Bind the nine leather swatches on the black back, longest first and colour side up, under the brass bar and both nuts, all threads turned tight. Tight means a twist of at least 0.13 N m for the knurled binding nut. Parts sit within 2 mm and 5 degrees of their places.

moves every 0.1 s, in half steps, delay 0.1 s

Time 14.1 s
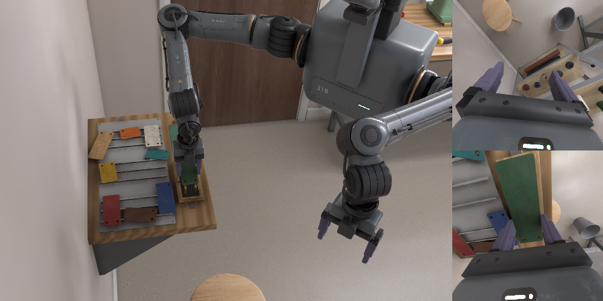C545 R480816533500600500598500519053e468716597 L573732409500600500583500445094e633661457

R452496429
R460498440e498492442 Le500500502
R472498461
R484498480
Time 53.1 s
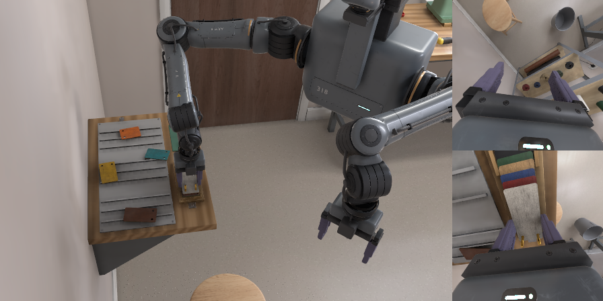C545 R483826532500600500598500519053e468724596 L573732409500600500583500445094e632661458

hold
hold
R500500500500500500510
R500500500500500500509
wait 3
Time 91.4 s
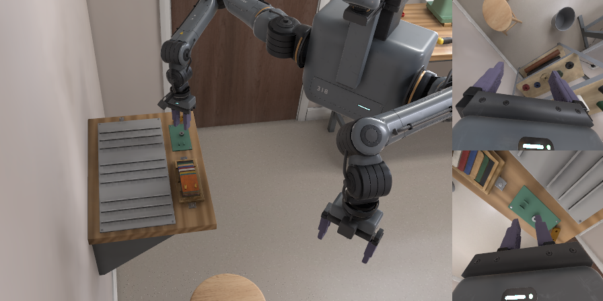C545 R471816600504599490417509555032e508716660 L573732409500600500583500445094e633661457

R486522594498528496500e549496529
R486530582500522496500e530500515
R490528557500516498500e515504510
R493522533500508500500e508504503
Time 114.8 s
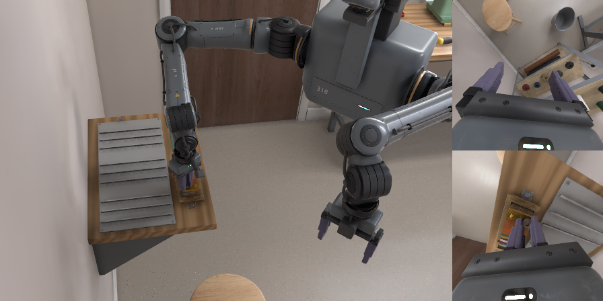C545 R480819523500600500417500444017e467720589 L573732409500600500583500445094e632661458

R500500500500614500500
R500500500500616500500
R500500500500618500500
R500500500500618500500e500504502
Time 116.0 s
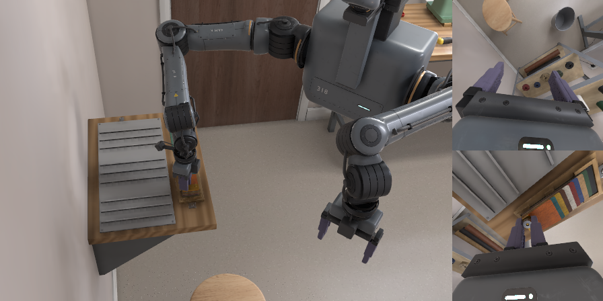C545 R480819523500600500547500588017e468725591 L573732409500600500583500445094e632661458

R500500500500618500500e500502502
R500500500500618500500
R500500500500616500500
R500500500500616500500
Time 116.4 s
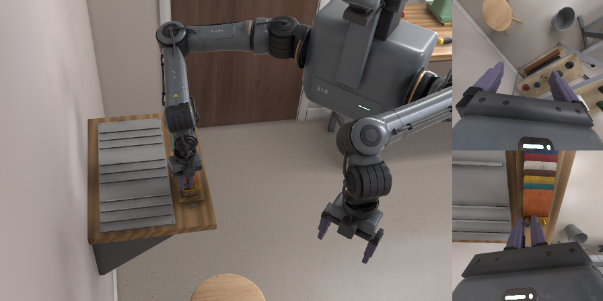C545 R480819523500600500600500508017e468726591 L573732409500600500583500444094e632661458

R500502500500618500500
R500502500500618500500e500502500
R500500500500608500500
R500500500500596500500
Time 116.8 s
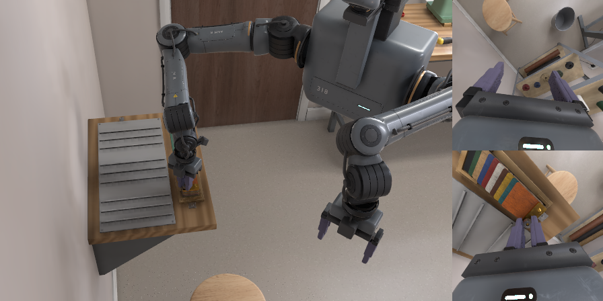C545 R480819523500600500571500429017e468728591 L573732409500600500583500445094e632661458

R500500500500562500500
hold
R500500500500504500500
hold
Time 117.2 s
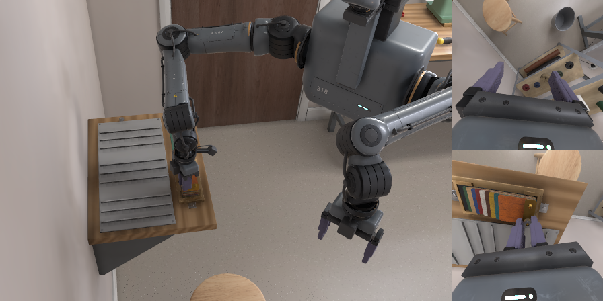C545 R480819523500600500549500413017e468728591 L573732409500600500583500445094e632661458

R500500500500500500510
R500500500500500500505
hold
hold
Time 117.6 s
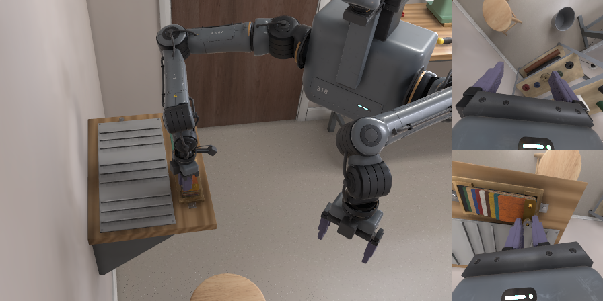C545 R480819523500600500549500413027e468728591 L573732409500600500583500445094e632661458

hold
hold
R500500500500498500500
R500500500500468500500
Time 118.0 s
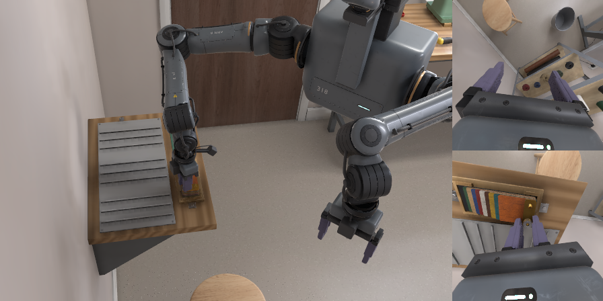C545 R480819523500600500552500415022e468728591 L573732409500600500583500445094e632661458

R500500500500430498500
R500500500500404498500e498488500
R500500500500390500500
R500500500500384500500
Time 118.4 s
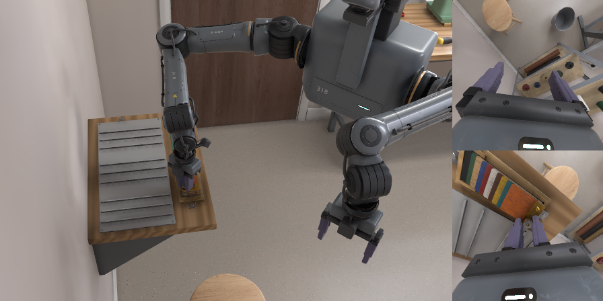C545 R480819523500600500592500462022e468727591 L573732409500600500583500445094e632661458

R500500500500384500500
R500500500500384500500
R500500500500382500500e500492496
R500500500500382500500
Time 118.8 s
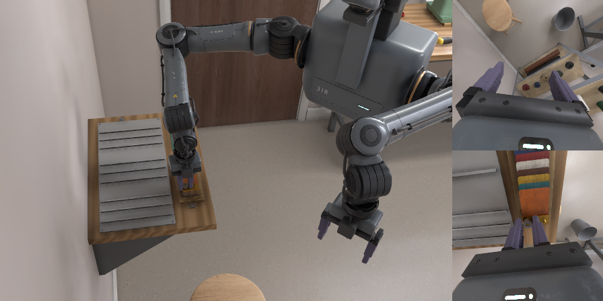C545 R480819524500600500588500548022e468726591 L573732409500600500583500444094e632661457

R500500500500382500500
R500502500500384500500e498488498
R500500500500384500500
R498498500500382500500
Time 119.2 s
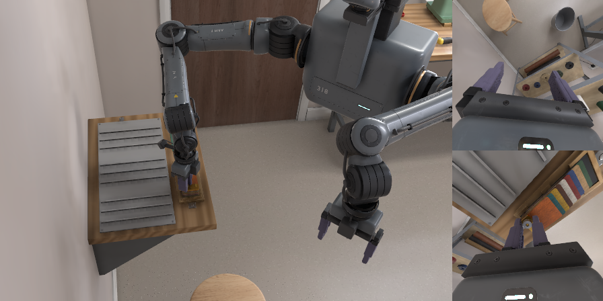C545 R480819523500600500518500598022e467724590 L573732409500600500583500445094e632661458

R500500500500382500500
R500500500500384500500
R500500500500384500500
R500500500500382498500e500490496
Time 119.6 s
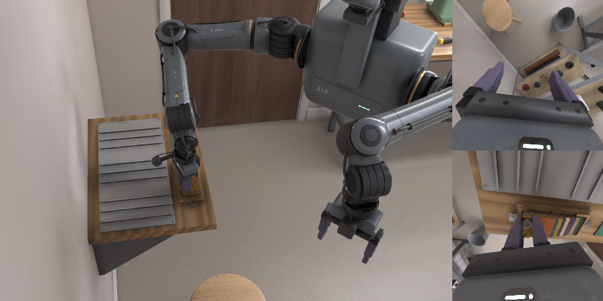C545 R480819523499600500435500576022e467723590 L573732409500600500583500445094e632661458

R500500500500384498500
R500500500500384500500
R500500500500382500500e500492496
R500500500500382500500
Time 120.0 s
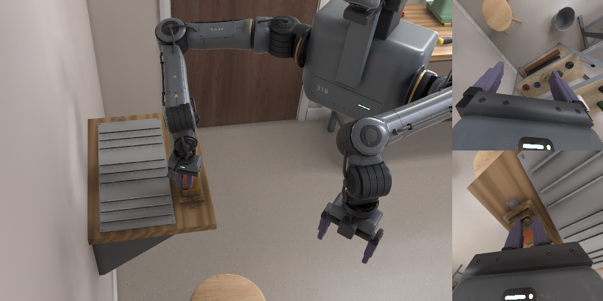C545 R480819523500600500400500497022e467721589 L573732409500600500583500444094e633661457

R500500500500384500500
R500500500500392500500e498488500
R500500500500404500493
R500498500500438500500
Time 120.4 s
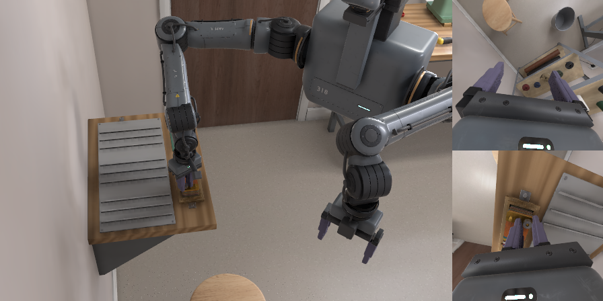C545 R480820523499600500433500425022e467719588 L573732409500600500583500445094e632662458

R500498500500476498500
R500500500500496498497
R500500500500504500500
R500500500500532500500
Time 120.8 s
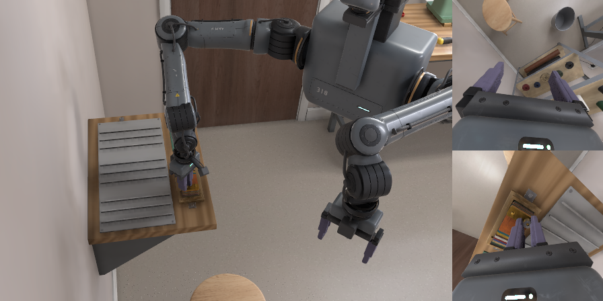C545 R480819523500600500439500421017e467719588 L573732409500600500583500445094e632662458

R500500500500568500500
R500500500500596500500
R500500500500610500500e500502504
R500500500500616500500
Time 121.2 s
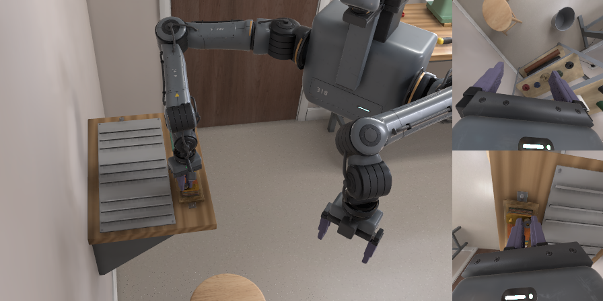C545 R480819523500600500404500473017e467720589 L573732409500600500583500445094e632661458

R500500500500618500500
R500500500500618500500
R500500500500616500500
R500500500500616500500e500504502
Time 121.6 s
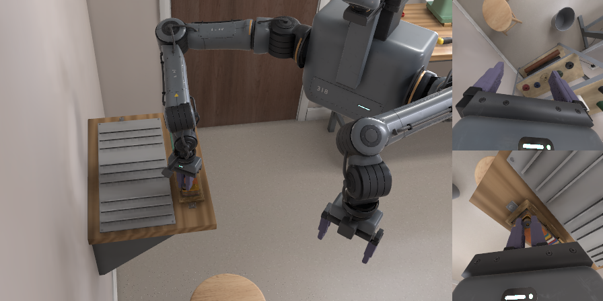C545 R480819523500600500425500566017e467723590 L573732409500600500583500445094e632661457

R500500500500618500500
R500500500502618500500
R500500500500616500500
R500500500500616500500e500504502
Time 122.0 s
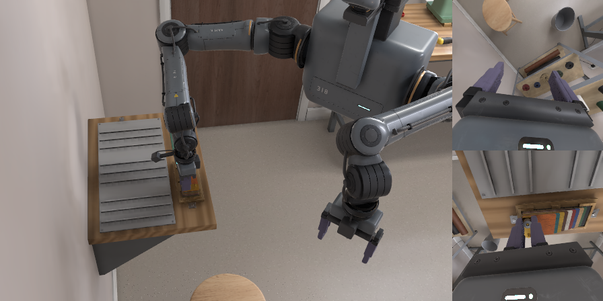C545 R480819523500600500493500600017e467724590 L573732409500600500583500445094e632661458

R500502500500618500500
R500502500500618500500
R500502500500618500500
R500502500500616500500e500502502
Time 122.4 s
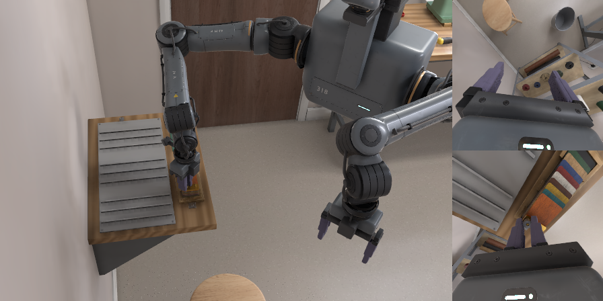C545 R480819523500600500580500559017e468726591 L573732409500600500583500445094e632661458

R500502500500616500500
R500502500500618500500
R500502500500618500500
R500502500500618500500
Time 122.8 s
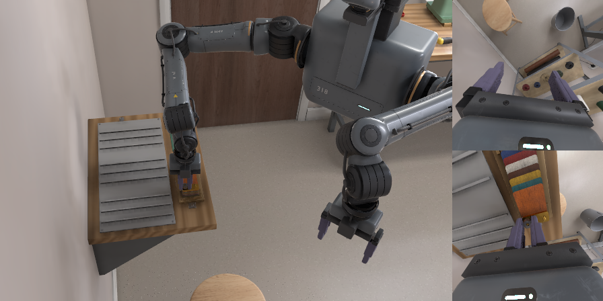C545 R480819523500600500597500475017e468727591 L573732409500600500583500444094e632661458

R500502500500616500500e500502502
R500502500500608500500
R500502500500596500500
R500502500500562500500
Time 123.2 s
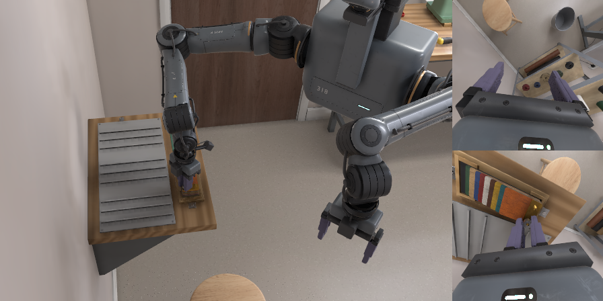C545 R480819523500600500558500418017e468728591 L573732409500600500583500445094e632661457

R500502500500524500500
hold
hold
R500502500500498500510
R500502500500498500505
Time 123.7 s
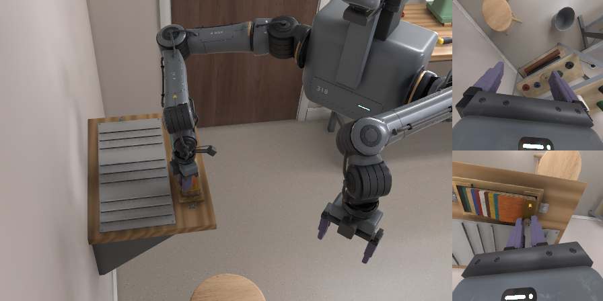C545 R480819523500600500548500412017e468729591 L573732409500600500583500445094e632661457

hold
R500500500
hold
hold
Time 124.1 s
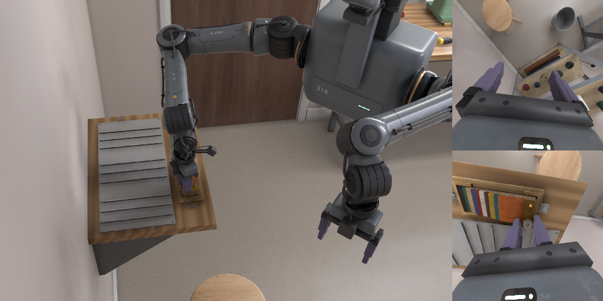C545 R480820523500600500549500413022e468729591 L573732409500600500583500445094e632661458

R500500500500486500500
R500500500500450500500
R500500500500418500500
R500500500500396500500e498490500
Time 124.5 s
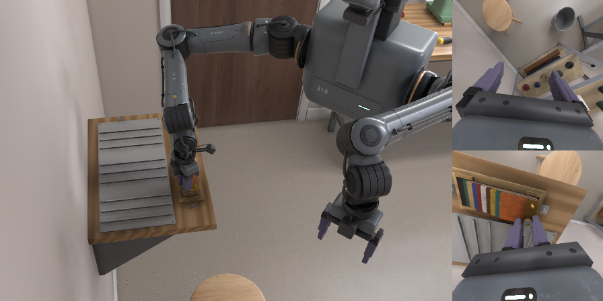C545 R480820523500600500576500434022e468728591 L573732409500600500583500445094e632661458

R500500500500386500500
R500500500500384500500
R502500500500382498500
R500500500500382500500e498486498
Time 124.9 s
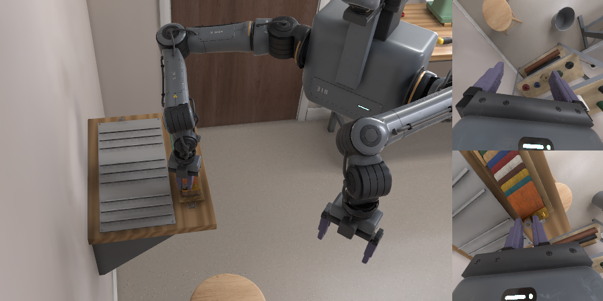C545 R480820523500600500600500505022e468727591 L573732409500600500583500445094e632661458

R498500500500384500500
R500500500500384500500
R500500500500384500500
R500500500500384500500
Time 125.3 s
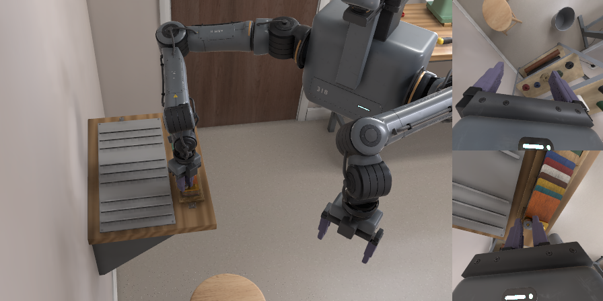C545 R480820523500600500559500581022e468725590 L573732409500600500583500445094e632661458

R500500500500382500500e499490494
R500500500500382500500
R500500500500382500500
R500500500500384500500
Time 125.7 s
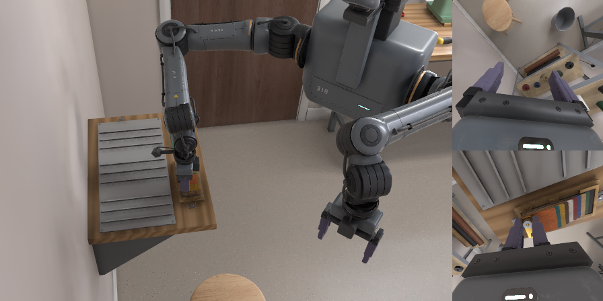C545 R480820523500600500474500597022e467723590 L573732409500600500583500444094e632661457

R500500500500384500500e500492496
R500500500500382500500
R500500500500382498500
R500500500500382498500e498486500
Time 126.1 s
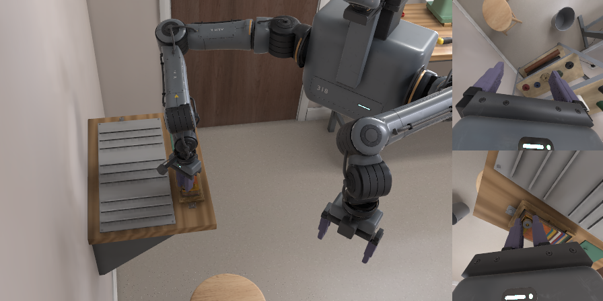C545 R480820523500600500409500541022e467722589 L573732409500600500583500444094e633661457

R500500500498384500500
R500498500500384500500
R500500500500388500500
R500500500500396500500
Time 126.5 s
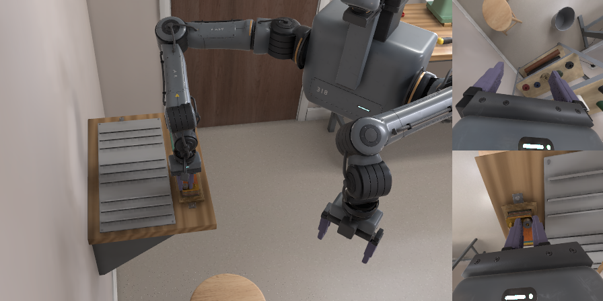C545 R480820523500600500416500446022e467720588 L573732409500600500583500445094e632662458

R500500502500418500493
R500500500500458500500
hold
hold
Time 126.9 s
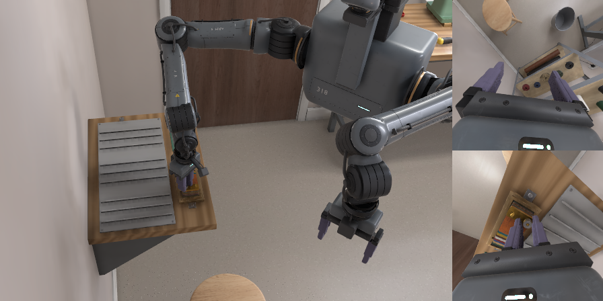C545 R480820523500600500441500419021e467720589 L573732409500600500583500445094e632662458

R500500500500500500496
hold
R500500500500514500500
R500500500500550500500e500498500
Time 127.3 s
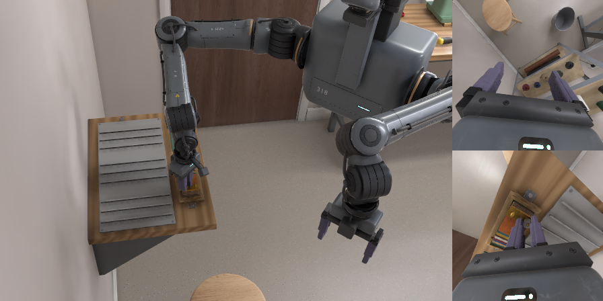C545 R480820523500600500438500422017e467720589 L573732409500600500583500445094e632662458

R500500500500584500500
R500500500500604500500
R500500500500614500500
R500500500500616500500e500504502
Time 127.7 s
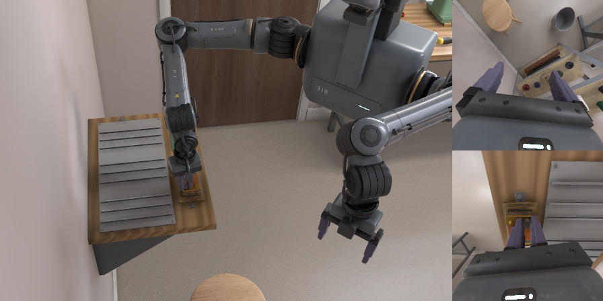C545 R480820523500600500401500484017e467721589 L573732409500600500583500444094e632661457

R500500500500616500500
R500500500500618500500
R500500500500618500500
R500500500500616500500
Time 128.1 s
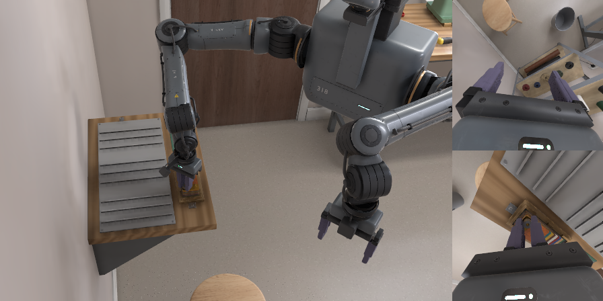C545 R480820523500600500425500566017e467723590 L573732409500600500583500444094e632661457

R500500500500618500500e500502500
R500500500500618500500
R500500500500616500500
R498500500500616500500
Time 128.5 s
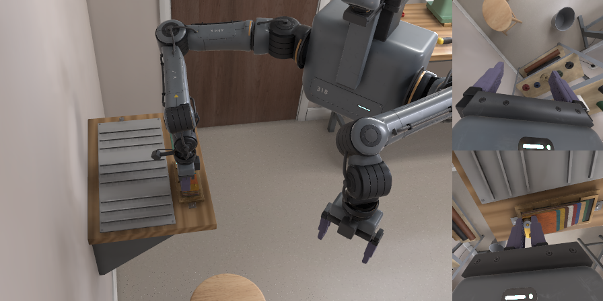C545 R480820523500600500505500600017e467724590 L573732409500600500583500445094e632661458

R498500500500618500500
R500500500500618500500e500500502
R500500500500616500500
R500500500500616500500
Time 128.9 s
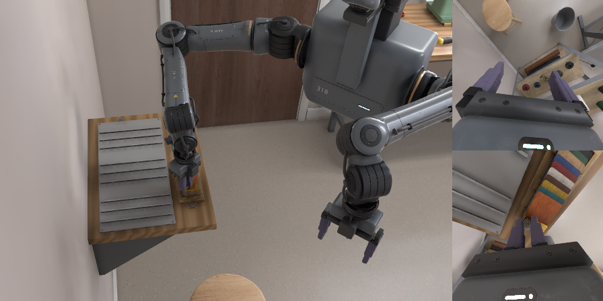C545 R480820523500600500586500550017e468725591 L573732409500600500583500444094e632661457

R500500500500618500500
R500500500500618500500
R500500500500618500500
R500500500500618500500e500502500
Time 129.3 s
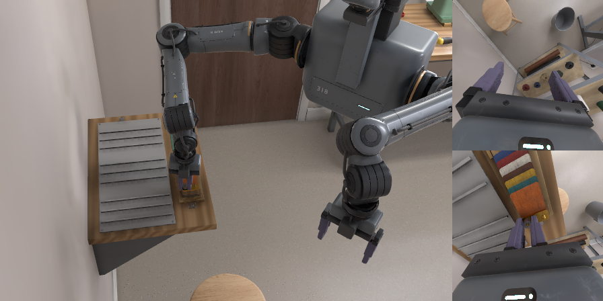C545 R480820523500600500597500475017e468728591 L573732409500600500583500444094e632661457

R500500500500614500500
R500500500500602500500
R500500500500580500500
R500500500500542500500
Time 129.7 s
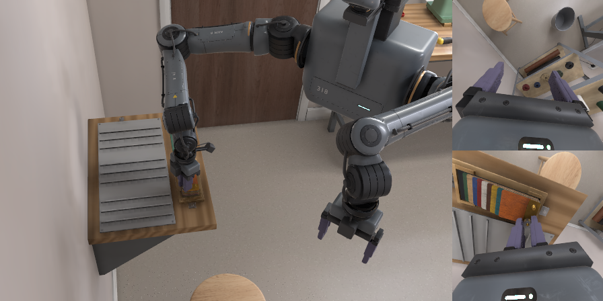C545 R480820523500600500553500415017e468729591 L573732409500600500583500445094e632661457

hold
hold
R500500500500500500510
R500500500500500500505
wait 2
